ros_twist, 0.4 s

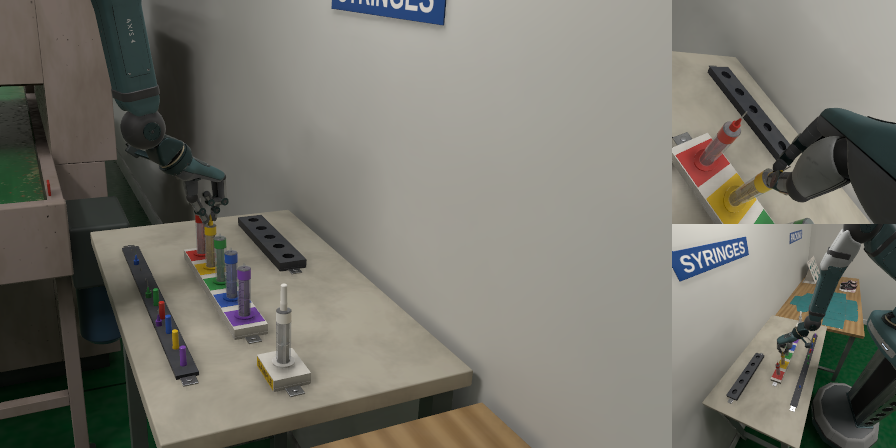R 549 -10 133, 9 0 -100, 99 -6 9, 0, tips 15 39 124, 16 56 125, 6 44 69. Base. Camera -145 -1120 597, 64 69 -34, 74 -67 3

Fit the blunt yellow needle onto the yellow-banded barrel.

twist: {linear: {x: -0.001, y: 0.002, z: 0.011}, angular: {x: 0.00, y: 0.00, z: 0.00}}
gripper: {position: 0.000}
thumb: {thumb_x: 0.000, thumb_y: -0.005, thumb_z: 0.003}
index: {index_x: 0.000, index_y: 0.006, index_z: 0.002}
middle: {middle_x: 0.000, middle_y: 0.000, middle_z: 0.000}
cmd_vel: {linear: {x: 0.000, y: 0.000}, angular: {z: 0.000}}
